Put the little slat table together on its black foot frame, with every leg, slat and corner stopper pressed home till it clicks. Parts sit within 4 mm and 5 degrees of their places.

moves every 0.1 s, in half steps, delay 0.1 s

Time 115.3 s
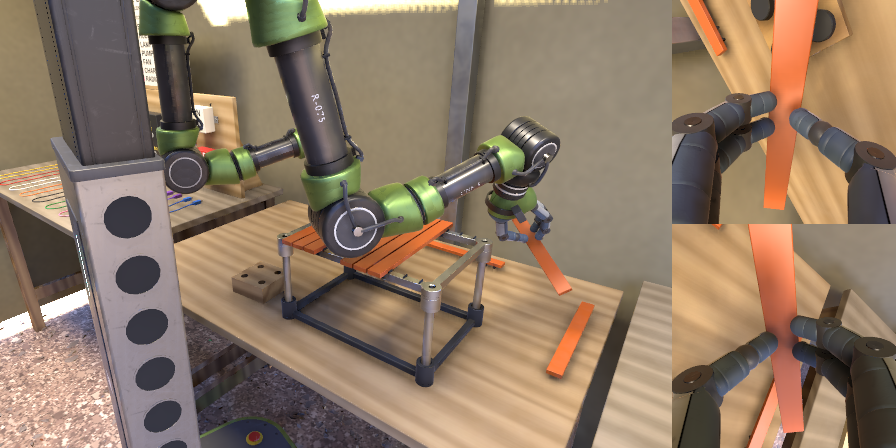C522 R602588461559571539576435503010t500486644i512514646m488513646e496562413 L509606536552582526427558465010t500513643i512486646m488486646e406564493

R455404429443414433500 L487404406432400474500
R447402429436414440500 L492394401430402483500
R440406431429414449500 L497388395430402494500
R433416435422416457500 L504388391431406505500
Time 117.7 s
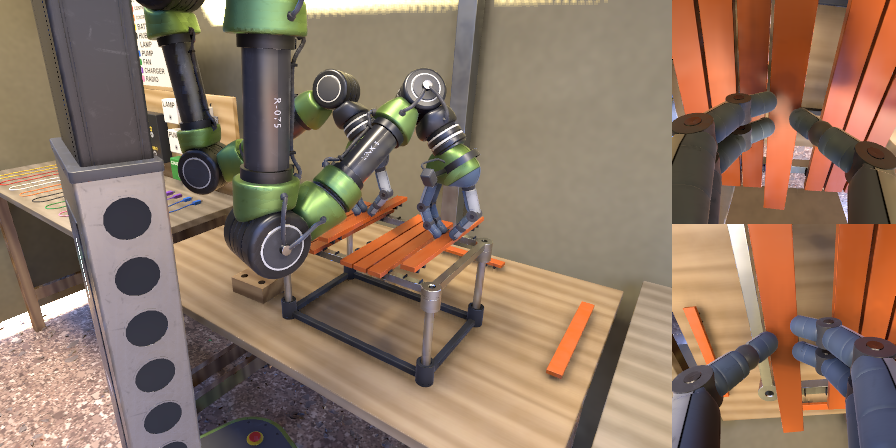C522 R553576434500600501421500562010t500486644i512514646m488513646e472564402 L519576462500600500579500439010t500513643i512486646m488486646e425564493

R489504504 L492502498
R486506504 L490502499
R489508504 L493504500
hold
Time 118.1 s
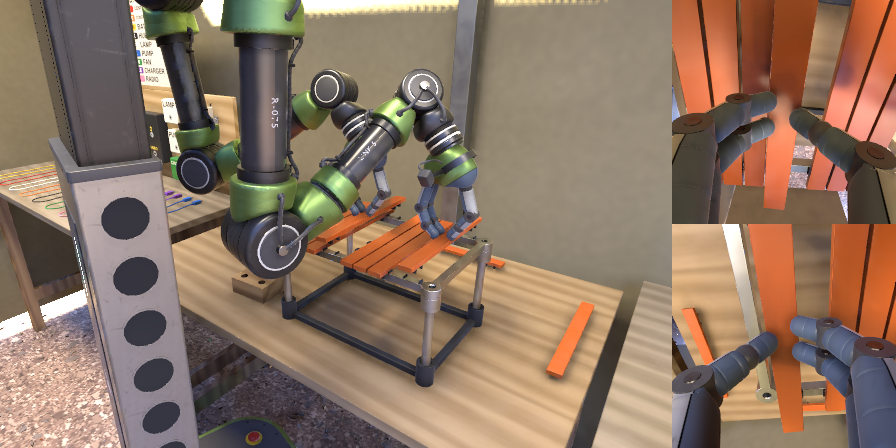C522 R552577434500600501421500562010t500486644i512514646m488513646e471564401 L518576462501600500579499439010t500513643i512486646m488486646e425564493

hold
hold
hold
hold
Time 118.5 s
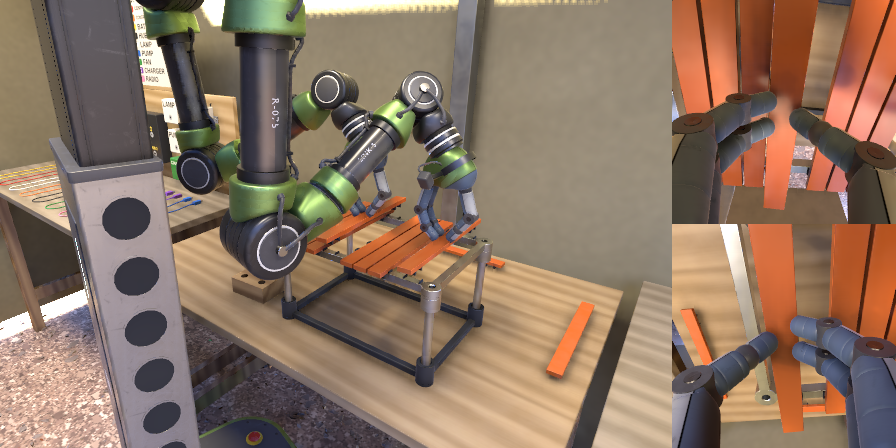C522 R552577434500600501421500562010t500486644i512514646m488513646e471564401 L518576461501600500579499439010t500513643i512486646m488486646e425564493

R499506505
R495508507 L495504499
R492514509 L494518501
R496522509 L498536501501502502500
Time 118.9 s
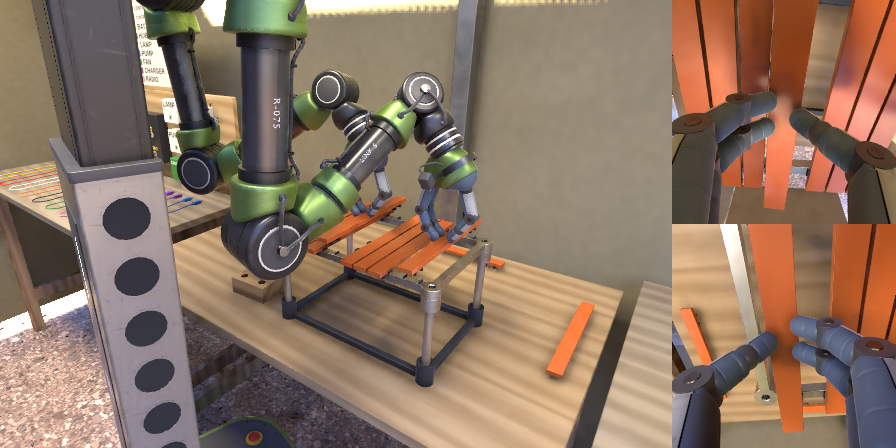C522 R552578435500600501421500562010t500486644i512514646m488513646e471564401 L518576462501600500579499439010t500513643i512486646m488486646e425564493

R499528505 L500544500
R495530503 L497542499
R490528503 L491536501
R490532503 L491534501499500498500
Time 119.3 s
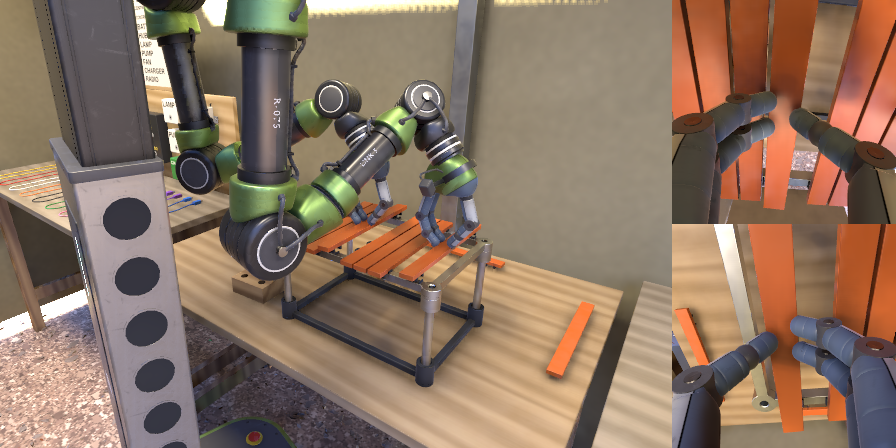C522 R552582435500600501421500562010t500486644i512514646m488513646e469564400 L518582462500600500579500438010t500513643i512486646m488486646e423564494

R498534504 L495542499
R501536502 L496548498
R503536501 L499550498
R501532502 L499552498
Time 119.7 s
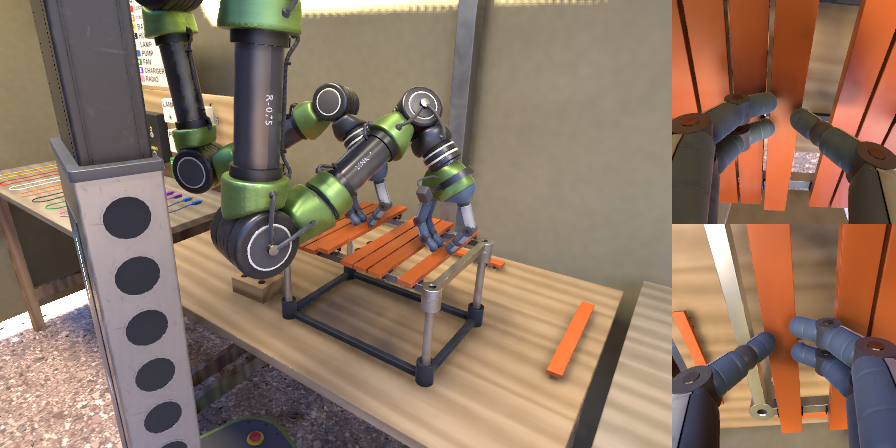C522 R552584435500600501421500562010t500485644i512513645m488513645e469563399 L519582462501600500579499438010t500513643i512486645m488486644e423563494

hold
R504504500500500500500 L505502501500500500500 B500500500
hold
hold
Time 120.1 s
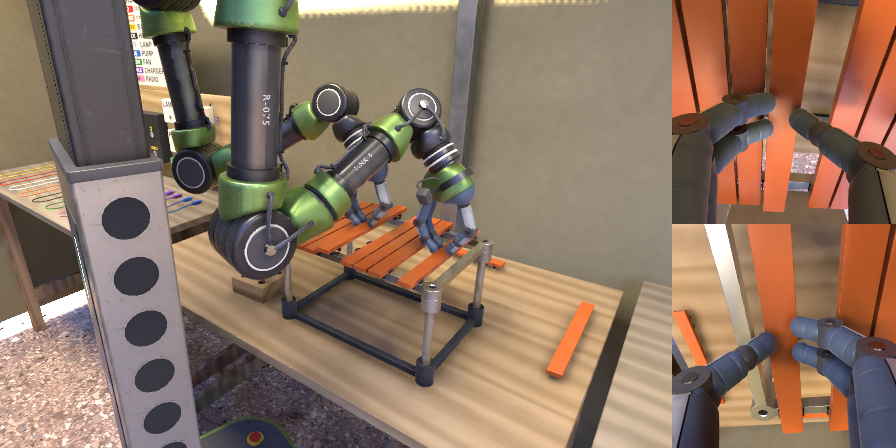C522 R552584435501600501421500562010t500486643i512514645m488514645e469564399 L519582462500600500579500438011t500513643i512485645m488485644e424564493

hold
R498504501
hold
R497506502
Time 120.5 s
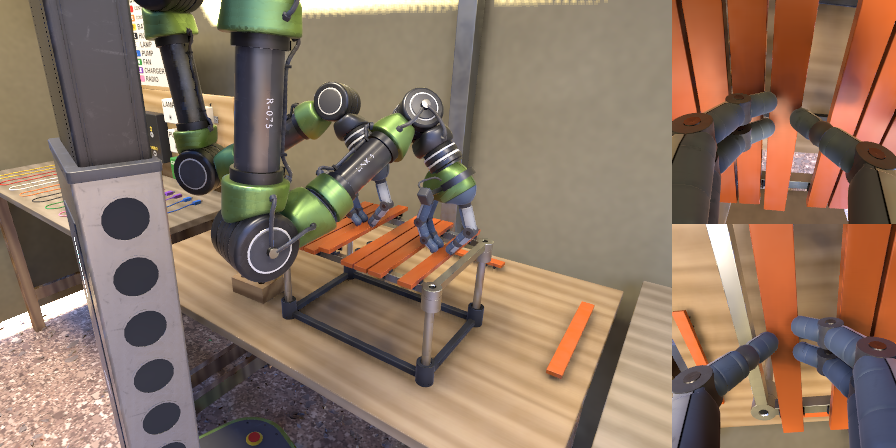C522 R553584435501600502421499562010t500487644i512514645m488514645e469564399 L519582462501600500579499439010t500513643i512486646m488486646e423564493

R497516502497500499500
R495526503496500500500
R497530502
R497530502
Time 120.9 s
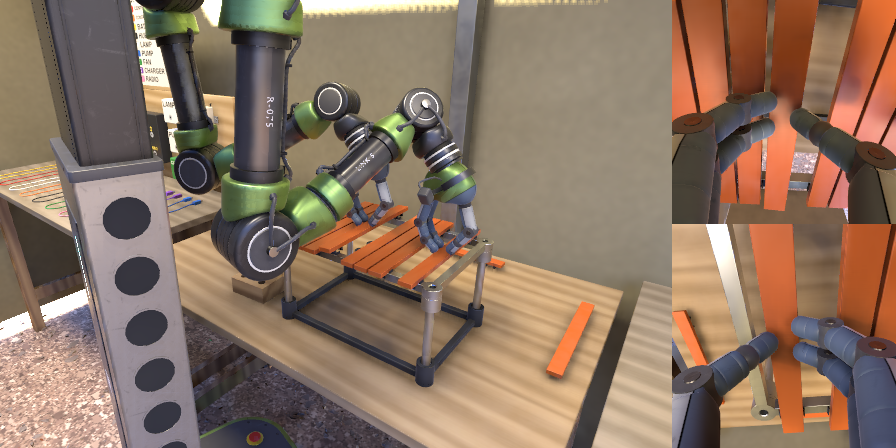C522 R553584435501600501421500562010t500487644i512514645m488514645e469563399 L519582462501600500579499438010t500513643i512486646m488486646e424564493

hold
R498530501497502499500
hold
hold
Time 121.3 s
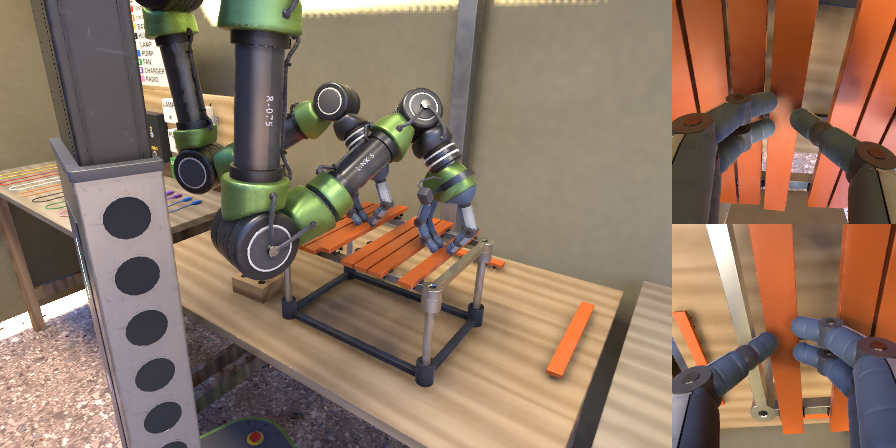C522 R553584435501600500421500562011t500486643i512514644m488514645e469563399 L519582462501600500579499439010t500513643i512486646m488486646e424564493

hold
L495506499499500503500
L492506498
L492502498
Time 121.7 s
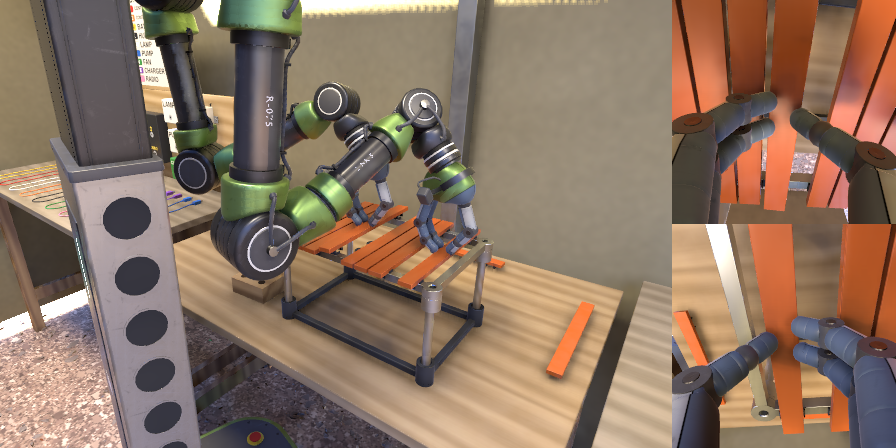C522 R553584435501600500421501562011t500486643i512514644m488514645e469563399 L519582462501600500579499439010t500513643i512486646m488486646e424564493

L494496497
L496488498
L499482498
L500480500
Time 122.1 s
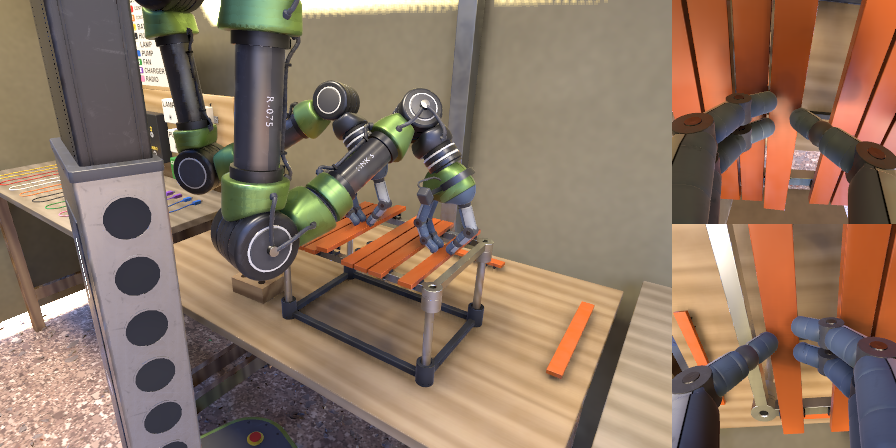C522 R553584435501600500421501562011t500487643i512514644m488514645e469563399 L518581461500600500579500439010t500513643i512486646m488486646e424564493

L500482500
L500488500
hold
hold
